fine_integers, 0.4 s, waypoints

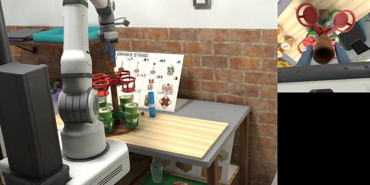R 494 197 342, 0 0 -100, -51 -86 0, 52. Camera -749 -794 714, 78 54 -32, 54 -84 -8
49396,19672,34231,-30275,8306,49,5186

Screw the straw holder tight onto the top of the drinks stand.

49395,19682,34301,-31150,3998,71,3886
